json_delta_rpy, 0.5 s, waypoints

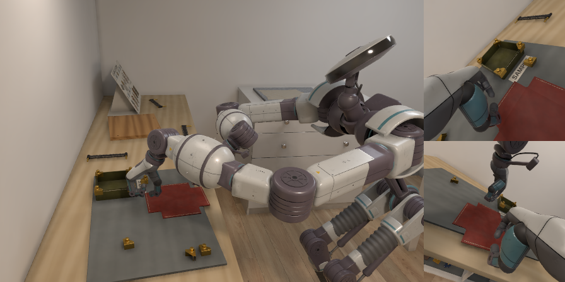R 687 -84 44, 15 0 -99, 97 -20 15, 7, tips 24 38 133, 26 77 135, 8 54 92. L 904 -44 47, -16 6 -99, -89 42 17, 7, tips 24 -38 133, 26 -77 135, 9 -54 92. Base. Camera 995 1091 744, -25 -89 -39, -96 26 3

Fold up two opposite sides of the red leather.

{"right": {"position": {"x": -0.4, "y": -1.4, "z": -27.0}, "rotation": {"roll": -0.5, "pitch": 0.5, "yaw": 0.0}, "grip": 0.07, "thumb": {"thumb_x": 0.1, "thumb_y": -0.4, "thumb_z": 0.6}, "index": {"index_x": 0.3, "index_y": 1.7, "index_z": 0.5}, "middle": {"middle_x": 0.0, "middle_y": 0.4, "middle_z": 1.2}}, "left": {"position": {"x": -5.2, "y": 0.7, "z": -28.6}, "rotation": {"roll": 0.0, "pitch": -0.5, "yaw": 0.0}, "grip": 0.07, "thumb": {"thumb_x": 0.1, "thumb_y": 0.2, "thumb_z": 0.5}, "index": {"index_x": 0.2, "index_y": -2.0, "index_z": 0.6}, "middle": {"middle_x": -0.4, "middle_y": -0.1, "middle_z": 1.3}}, "base": {"forward": 0.0, "left": 0.1, "turn_left": 0.0}}
